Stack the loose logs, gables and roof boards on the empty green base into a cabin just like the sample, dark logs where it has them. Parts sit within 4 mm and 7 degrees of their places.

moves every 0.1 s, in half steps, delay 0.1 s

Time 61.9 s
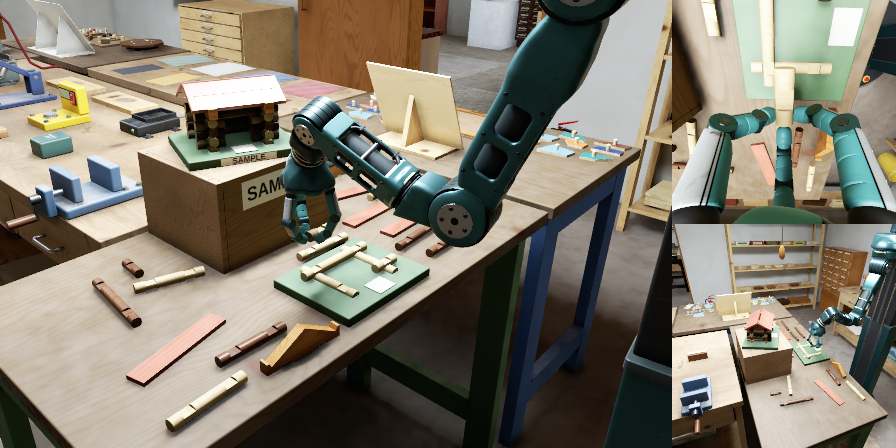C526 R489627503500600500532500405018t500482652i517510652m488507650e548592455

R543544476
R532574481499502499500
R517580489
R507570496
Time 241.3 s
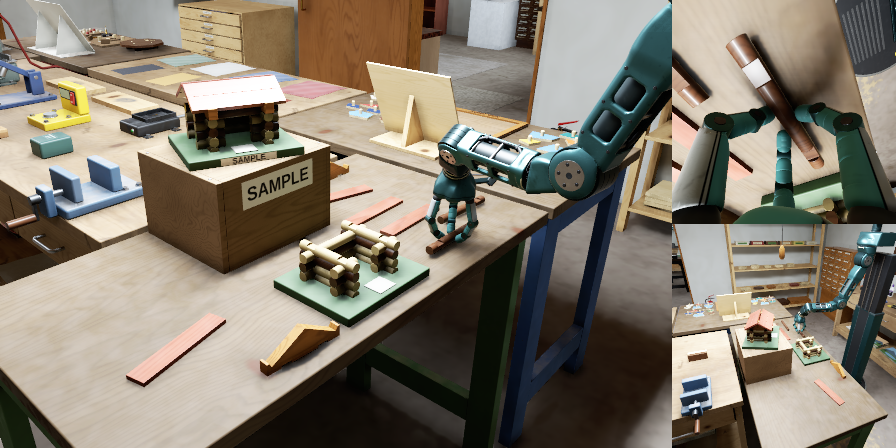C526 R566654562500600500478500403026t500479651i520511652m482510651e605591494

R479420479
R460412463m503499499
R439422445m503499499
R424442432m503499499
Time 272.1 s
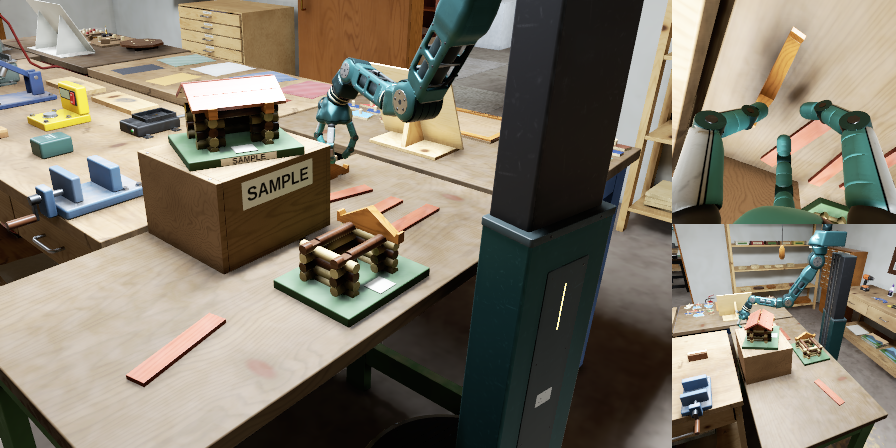C526 R500641651500600499576499435042t500471652i525515652m475515652e545584581

hold
hold
hold
hold
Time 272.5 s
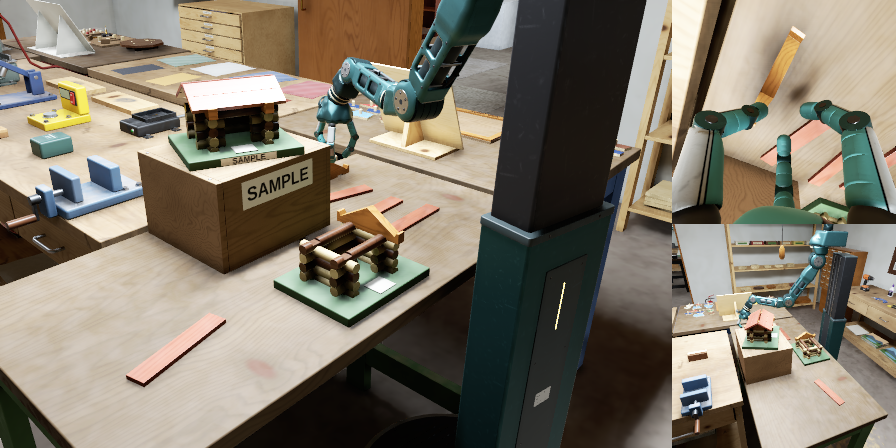C526 R501640650500600500576500435042t500471652i525515652m475515652e545584581

hold
R501498498
hold
hold
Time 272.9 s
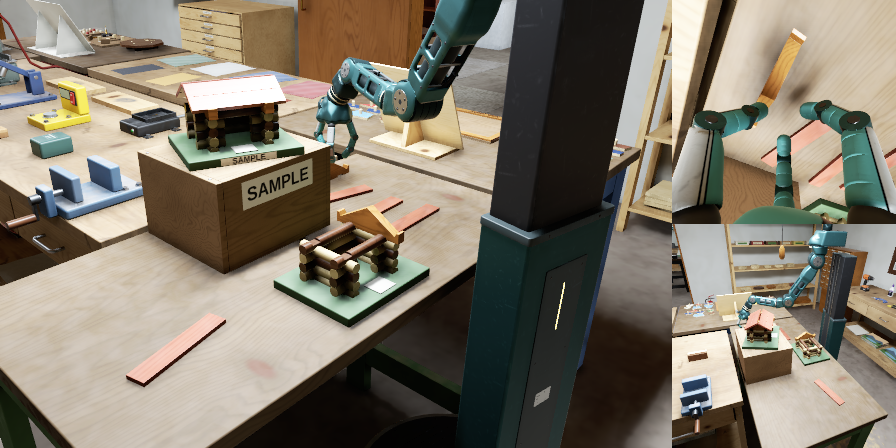C526 R500640650500600500576500435042t500471652i525515652m475515652e545584581

R496492507
R492486514
R486500522
R484520525
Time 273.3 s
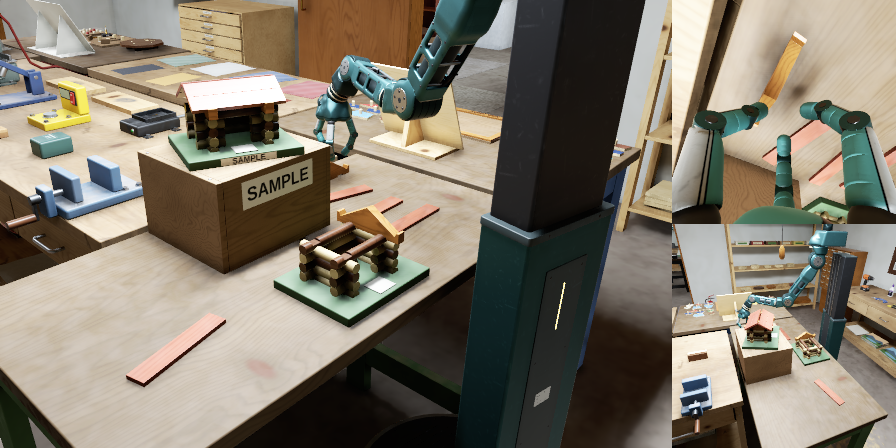C526 R500638652500600500576500435042t500471652i525515652m475515652e544583582

R490528519
R495528509
R499518502
hold
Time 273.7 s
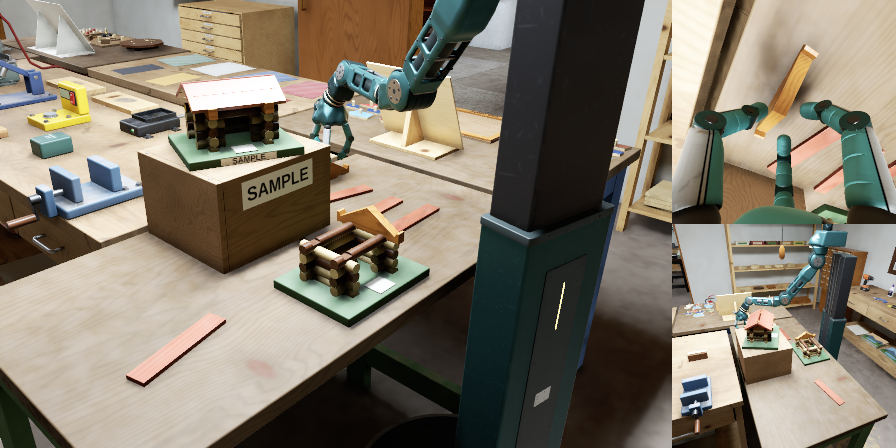C526 R498644655500600499576499435042t500471652i525515652m475515652e542580586

hold
R500520500
R500538500
R500540500
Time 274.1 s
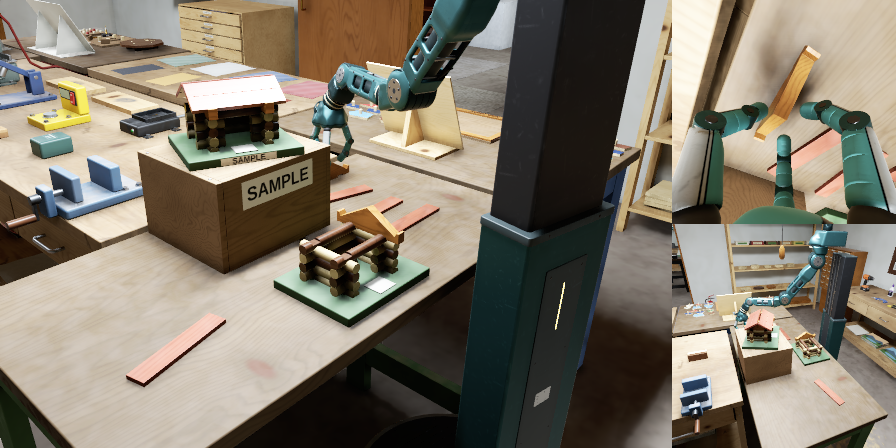C526 R497646655500600500576500435042t500471652i525515652m475515652e542580586

R500536500
R500526500
R500516500t500503500i498499500m502499500
Rt500508500i493496500m507496500
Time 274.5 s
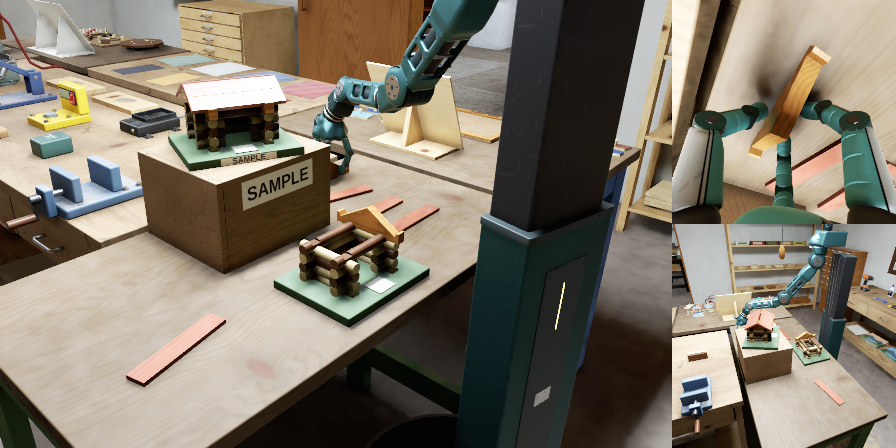C526 R497654655500600500576500435042t500471652i525515652m475515652e541578588

Rt500506500i495497500m505497500
Rt500504498i495497498m505497498
Rt500502500i499499500m502499500
Rt500504500i497498500m504498500
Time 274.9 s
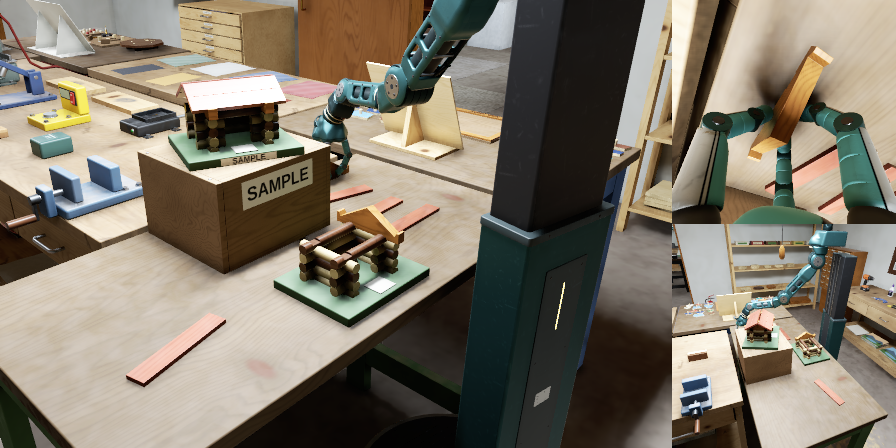C526 R497654655500600500576500435029t500477652i520511652m480511652e541578588

Rt500498501i498499501
Ri501501500m504498500
Rt500504498i497498498m503498498
Rt500507498i495497498m504498498
Rm503498498
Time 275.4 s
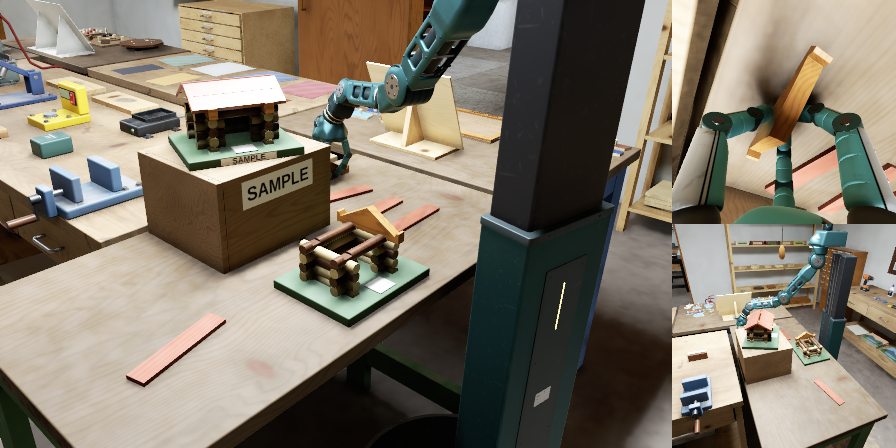C526 R497654655500600500576500435026t500477652i518511651m483510652e541578588

Ri497498499
Rm504498498
hold
hold
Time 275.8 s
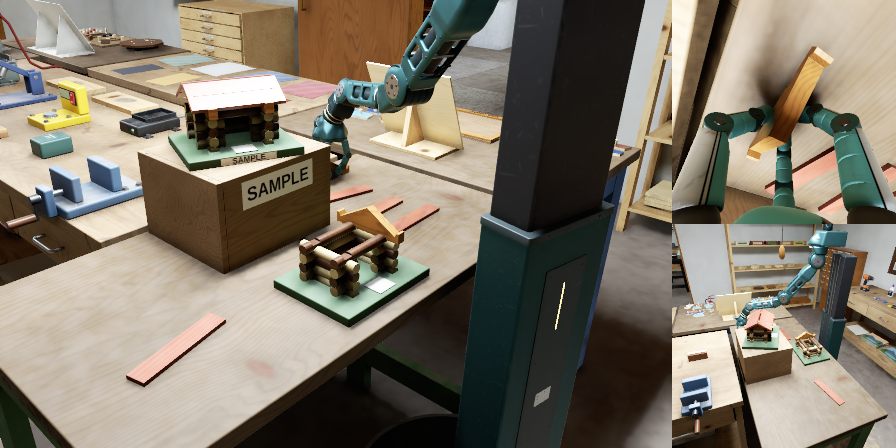C526 R497654655500600500576500435024t500478653i517510652m484509651e541578588

R500492500
R500480500
R500460500
R502440496
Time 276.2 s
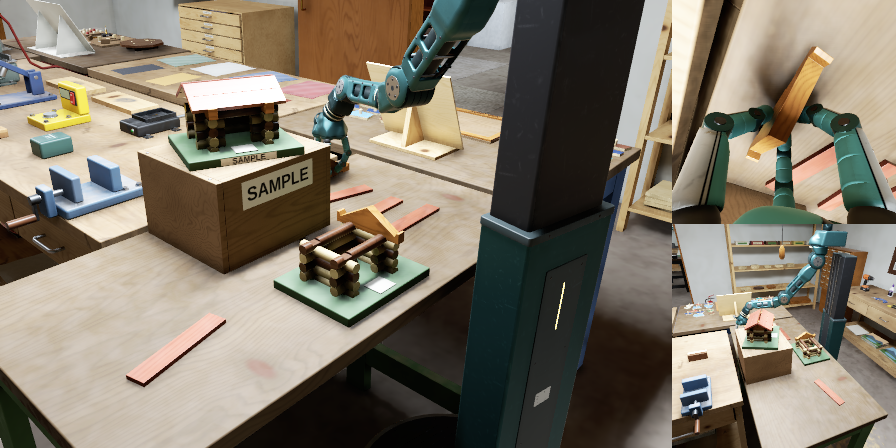C526 R497651656500600500576500435024t500478653i517510651m484509651e541579588

R503414490500498500500m502499499
R505392482500494500500
R507384465500490500500
R513386450498486499500
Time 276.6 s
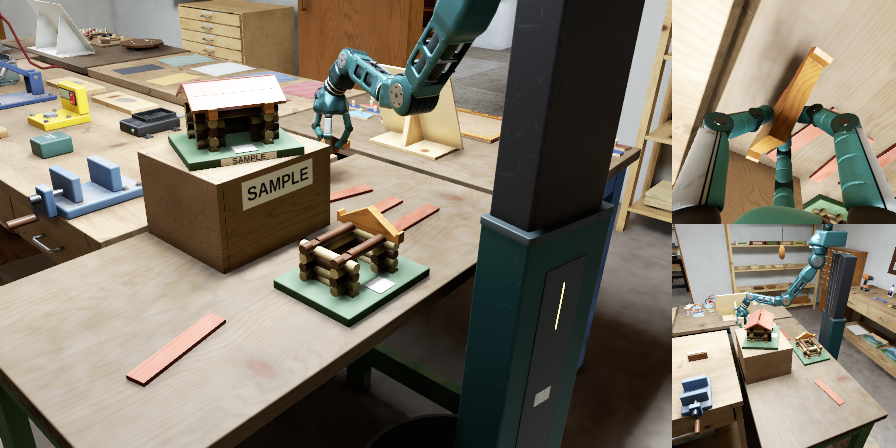C526 R498632653499600501577501437024t500478653i517510651m484509651e543582584

R520402425498478499500
R524422404498472499500
R530452385498466499500
R533474375496462498500
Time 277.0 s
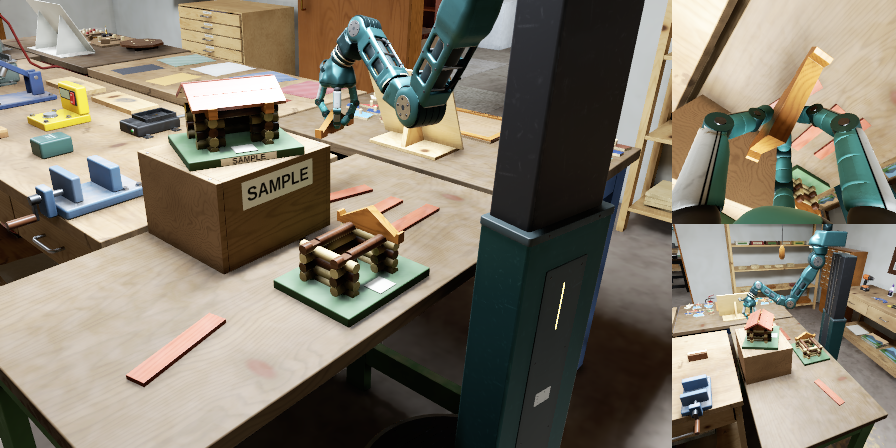C526 R503612635499600501587502451024t500478653i517510651m484509651e546586577

R534492369496460498500
R533502370498462499500i497499498
R528508388498466499500i496499499
R523510410496472498500i497500499
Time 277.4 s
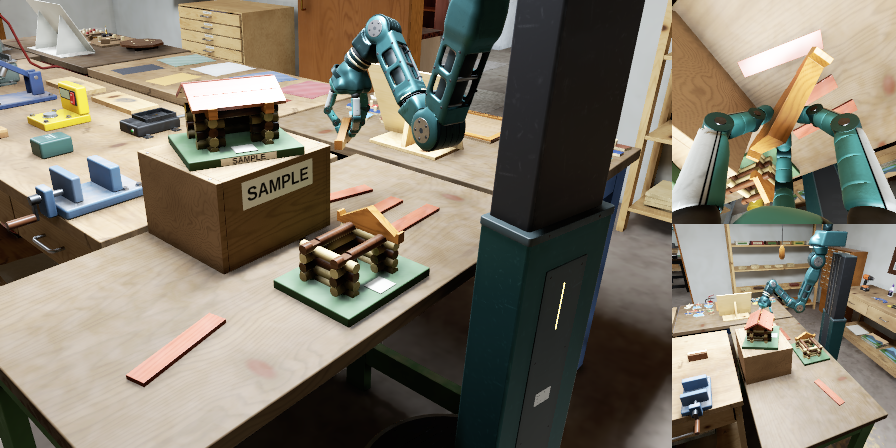C526 R510611608499600502597501477024t500478653i517510651m484509651e554594561

R515514438496482498500i497500499
R508516464498488499500i497500499
R504510484i497500499
Ri497500499
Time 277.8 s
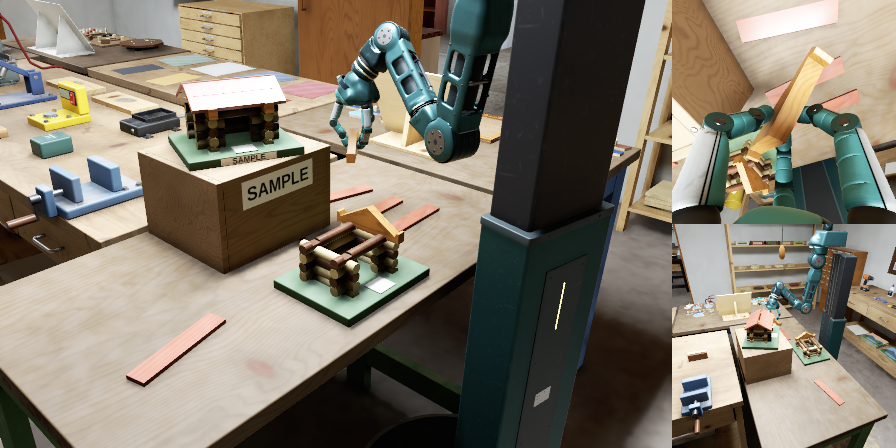C526 R513613596500600501599500489024t500478653i517510651m484509651e560596551

R499500502497500501500i497500499
Ri497500499
Ri497500499
Ri497500499 B499500501
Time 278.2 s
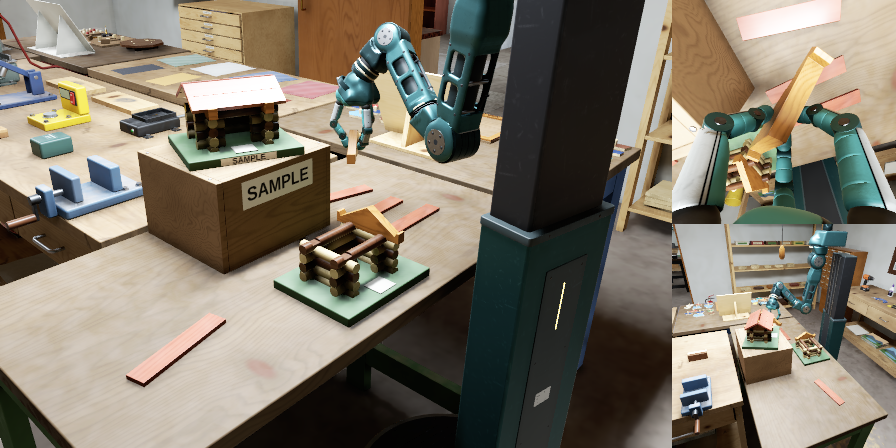C526 R513613596500600500599500489024t500478653i517510651m484509651e560596551

Ri497500499 B491500511
Ri497500499 B477499529
R502498492i497500499 B463498546
Ri497500499 B457498554
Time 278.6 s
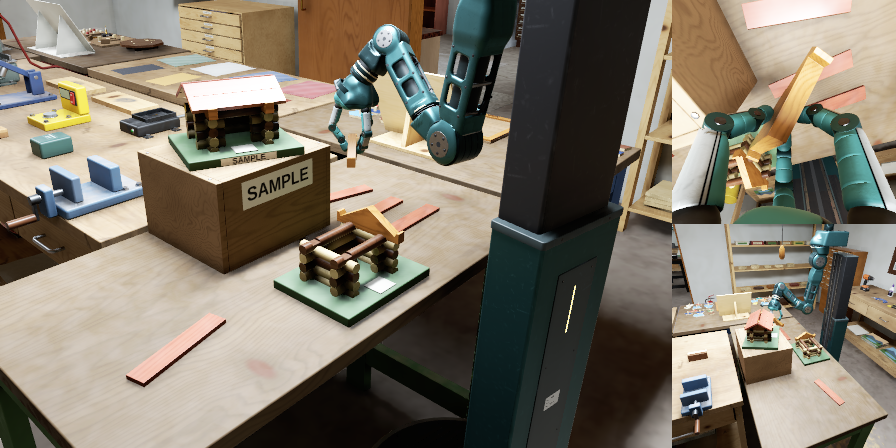C526 R512614589500600499600500495024t500478653i517510651m484509651e561596547

R506494487i497500499 B459498551
Ri496500499 B468499541
R497502510500500500500i496500499 B482499521
Ri496500499
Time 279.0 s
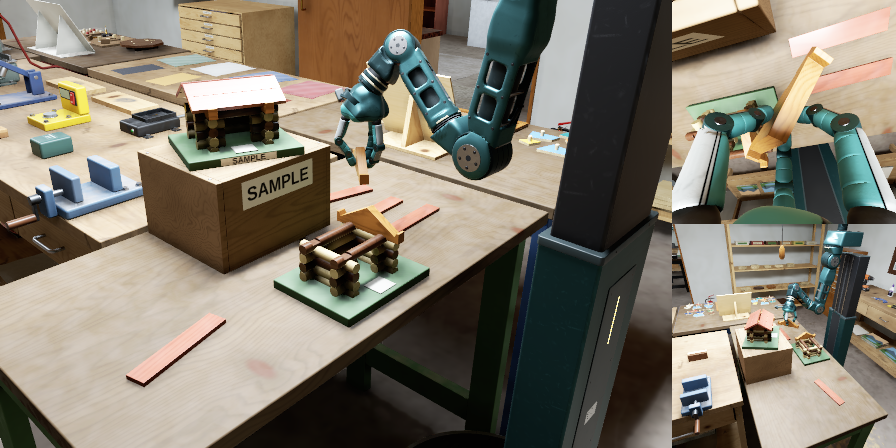C526 R516613563499600500600501509024t500478653i517510651m484509651e569596531

Ri496500499
Ri496500499
Ri496500499
Ri496500499
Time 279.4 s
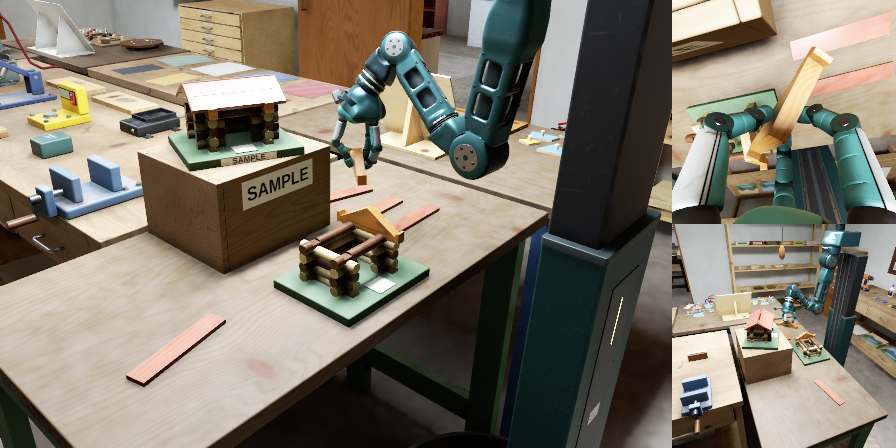C526 R515614566500600500600500509024t500478653i517510652m484509651e570596530

Ri496501498m502498499
Ri496501498
Ri496501499
Ri496501499m502498499
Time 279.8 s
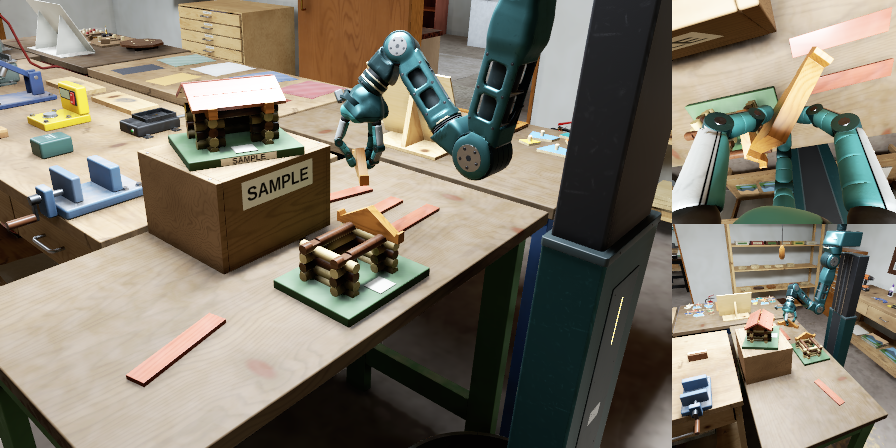C526 R516613565500600500600500508024t500478653i517510651m484509651e570596530

Ri496501499m502498499
R499498489500496500500i496501499m502498499
R496498476500492500500i496501499m502498499
R489500460500486500500i496501499m502498499
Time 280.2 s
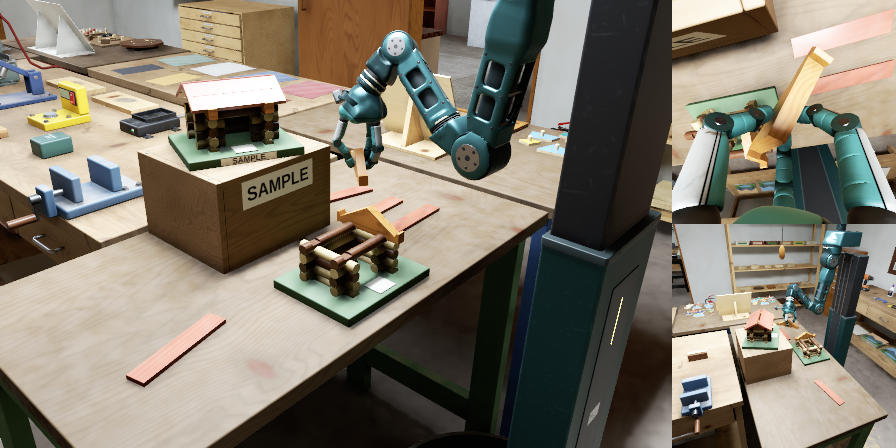C526 R515613564500600500599500510024t500478653i517510651m484509651e570596529

R483502442500478500500i496501499m502498499
R476502419500468500500i496501499m502498499
R470500398500460500500i496501499m502498499
R467500383500454500500i496501499m502498499
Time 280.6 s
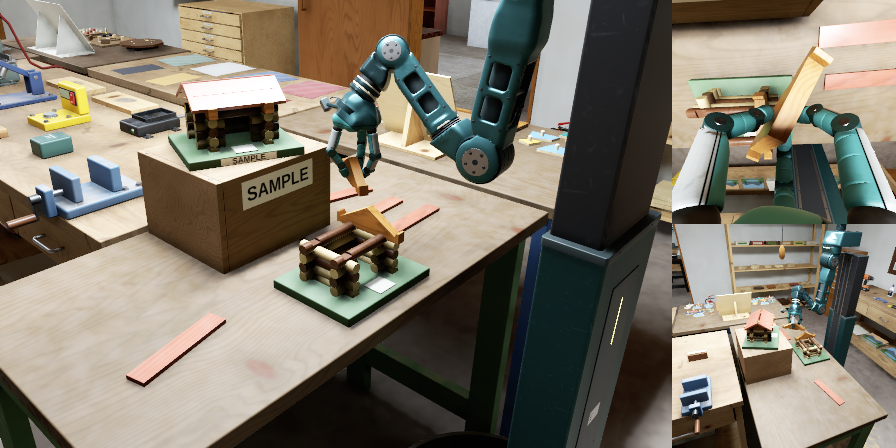C526 R511614549500600501596500529024t500478653i517510651m484509651e571597526

R466502377497452500500i496501499m502498499
R465512378497452500500i496501499m502498499
R466524384497454500500i496501499m502498499
R472538402497462500500i496501499m502498499
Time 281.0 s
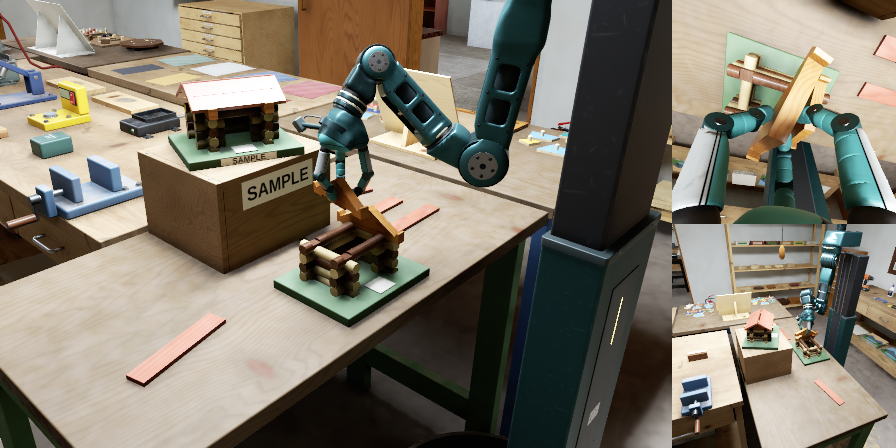C526 R503616523500600501579499561024t500478653i517510651m484509651e569597523

R479550431497472500500i496501499m502498499
R489548460497484500500i496501499m502498499
R495538483499494502500i496501499m502498499
R500524497499498502500i496501499m502498499
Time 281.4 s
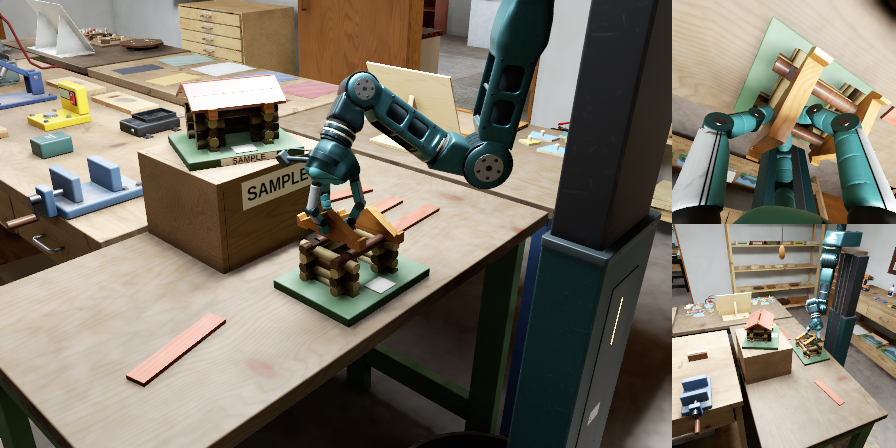C526 R499625510501600500567499574024t500478653i517510651m484509651e569597521

Ri496501499m502498499
Ri496501499m502498499
Ri496501499m502498499
Ri496501499m502498499
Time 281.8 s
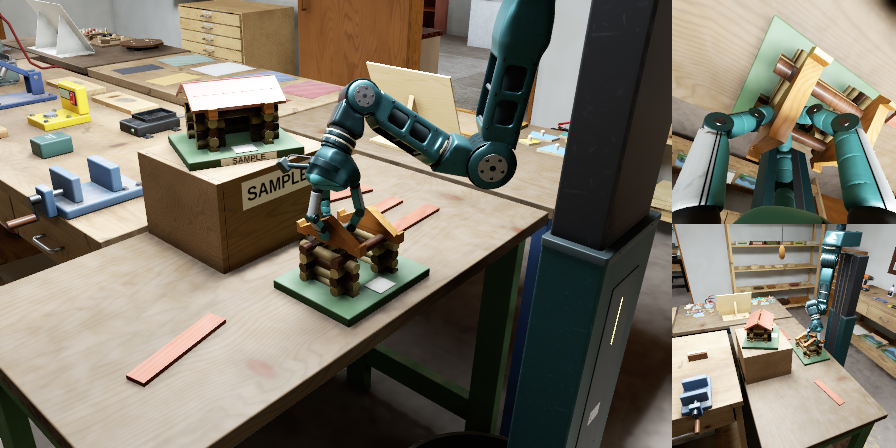C526 R500627510500600500566500575024t500478653i517510651m484509651e571597521

R499506502497502503500i496501499m502498499
R496514505495502509500i496501499m502498499
R497518503i496501499m502498499
R500514500497500503500i496501499m502498499
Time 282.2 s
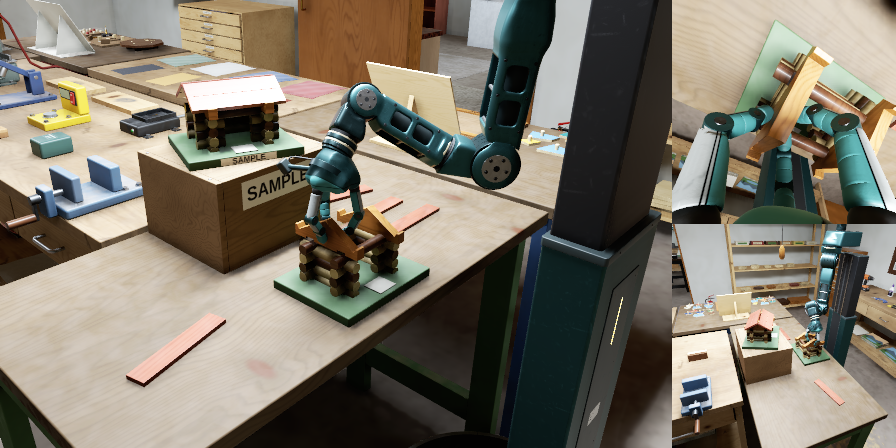C526 R499629510497600498567504574024t500478653i517510651m484509651e573597521

R498508499i496501499m502498499
Ri496501499m502498499
R500502500i496501499m502498499
R501502498i496501499m502498499
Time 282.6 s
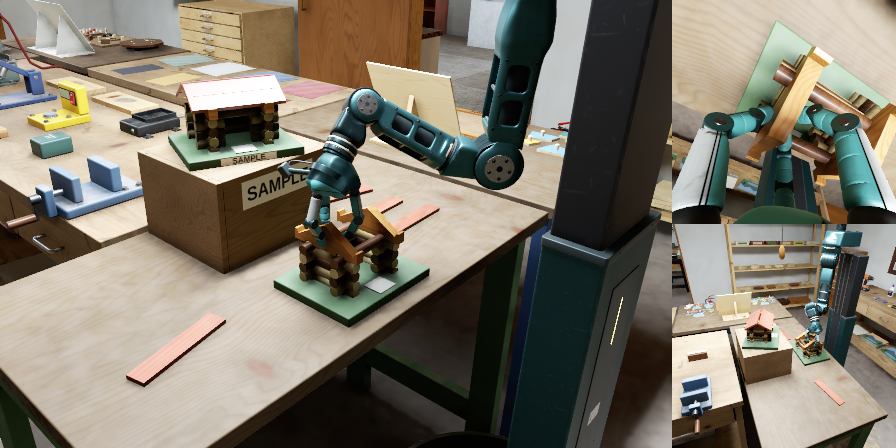C526 R499631510496600497567505574024t500478653i517510651m484509651e575597521

Ri496501499m502498499
R504502501i496501499m502498499
R503502503i496501499m502498499
R499500504i496501499m502498499
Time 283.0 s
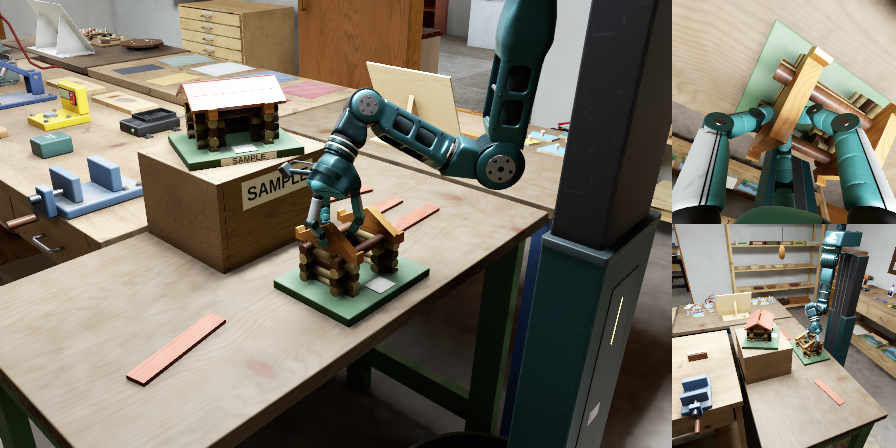C526 R499631510496600497567505574024t500478653i517510651m484509651e575597521

R495500503i496501499m502498499
R494500501i496501499m502498499
R497502497i496501499m502498499
R501504498i496501499m502498499
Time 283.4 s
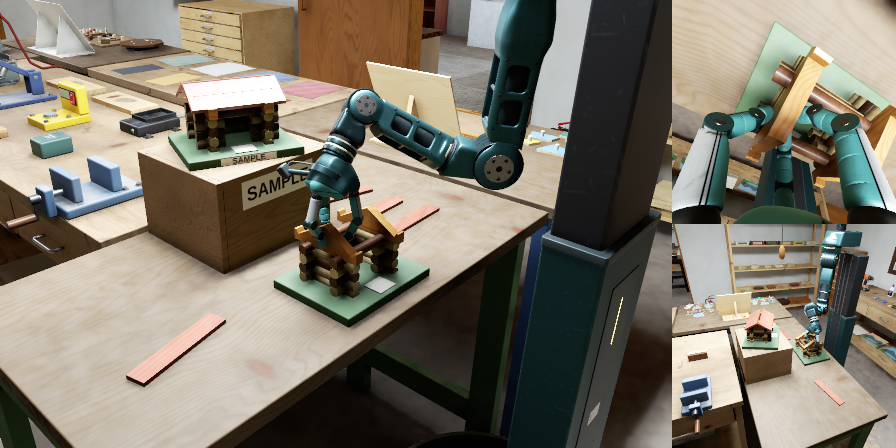C526 R498632510496600497567505574024t500478653i517510651m484509651e574597521

Ri496501499m502498499
Ri496501499m502498499
Ri496501499m502498499
Ri496501499m502498499
R500500500i497501499
Rt500502499i498500500m501499500
Rt500499500i501500500m499500500
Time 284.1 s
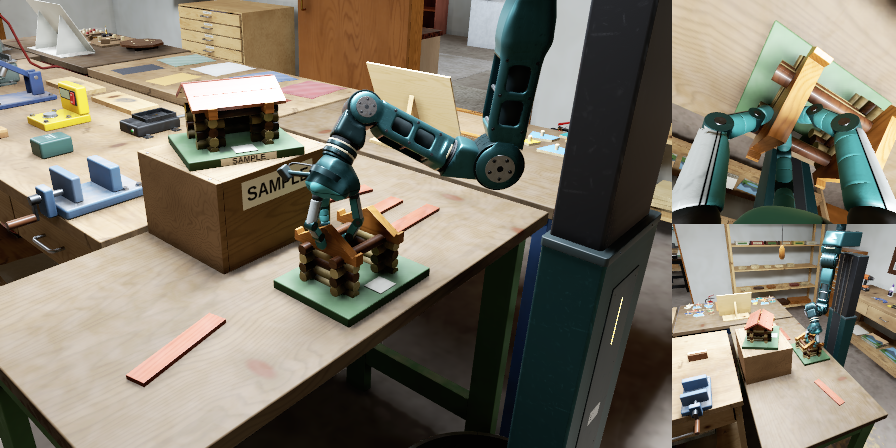C526 R498632510496600497567505574024t500478653i517510651m484509651e575597521

Rt500499500
Rt500499500i502501500m498501500
Rt500498500i503501500m497501500
Rt500497500i503502500m497502500
Ri502501500
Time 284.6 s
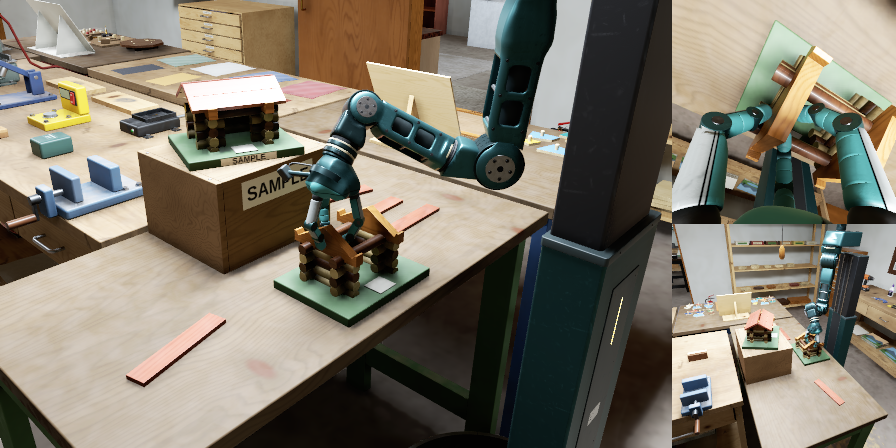C526 R498632510496600497567505574029t500475653i519511651m482511651e575597521

Rt500500499m498501501
R500496500t500497500i504502501m495503501
R502492501i504503501
R502484501m496502500
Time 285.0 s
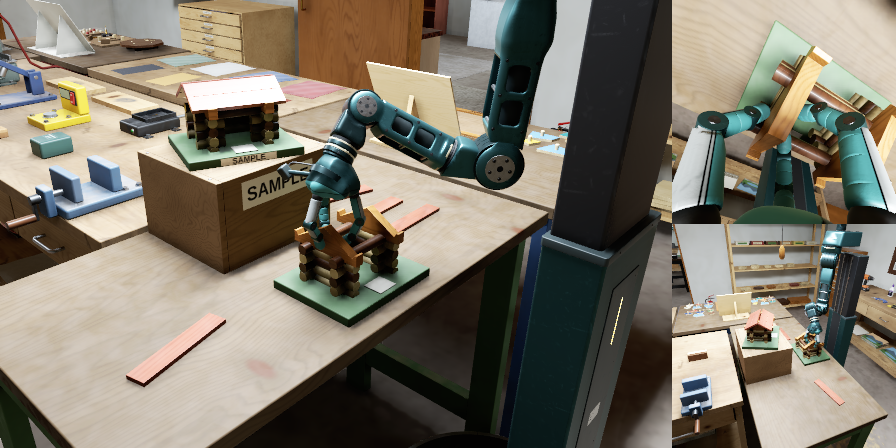C526 R499632510496600497567505574036t500472653i522513652m478513652e575597521

R502476501t500499500m498501500
R500456500
R500436500
R500438500
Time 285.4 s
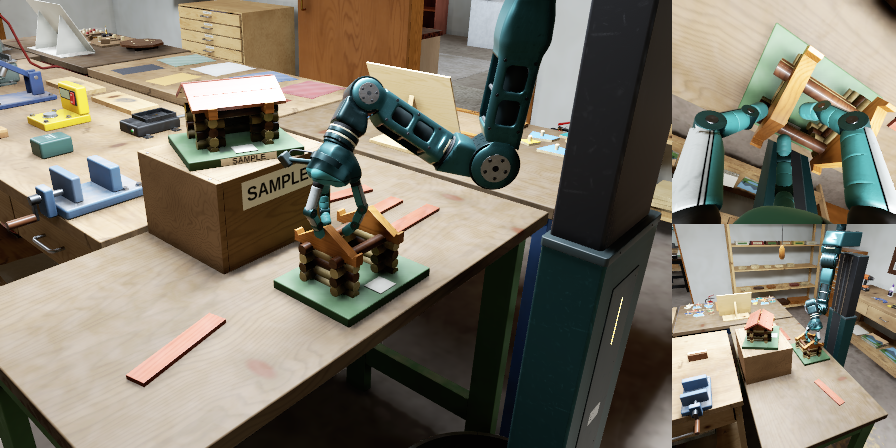C526 R499624510496600497567505574041t500470653i525514652m475514652e573597521

R500458500
R500478500
hold
R500498500
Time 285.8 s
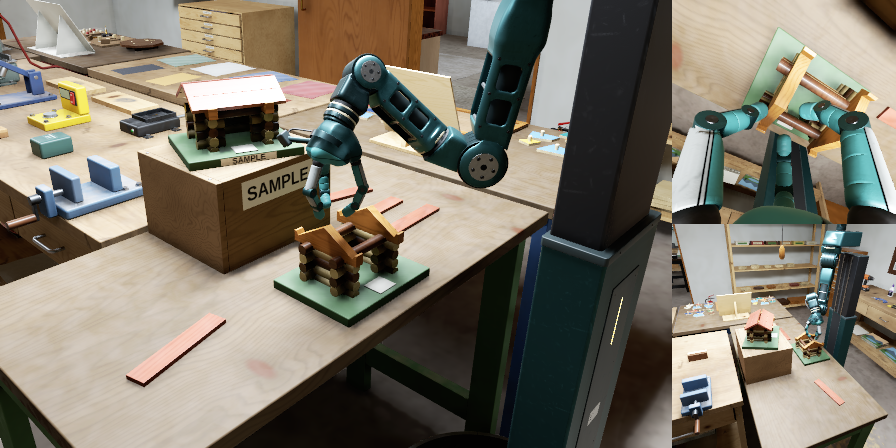C526 R499616510496600497567505574041t500470653i525514652m475514652e568597522

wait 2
Rt500496502i505503502m496503502
Rt500481504i518510504m483510504
Rt500465503i534520503m466520503
Rt500454498i540523498m461522499
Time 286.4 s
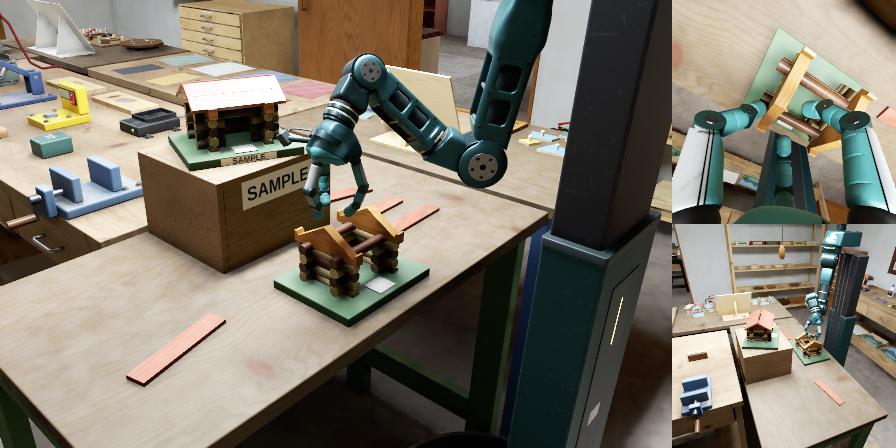C526 R499616510496600497567505574054t500464655i531518655m470518654e567597522

Rt500465496i531518496m468518496
hold
Rt500493498i507504498
hold
